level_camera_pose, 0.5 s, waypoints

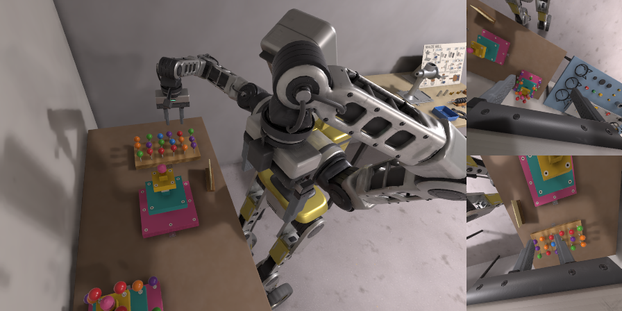R -162 635 787, 0 100 0, -97 1 -23, 39. L 89 356 280, 0 100 0, 52 0 -85, 110. Base. Camera 962, 6 71 70, 100 -9 0
R460659447500600500403501477039 L522589320500600500552500415110 B500500500

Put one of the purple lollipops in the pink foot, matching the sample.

B500500373
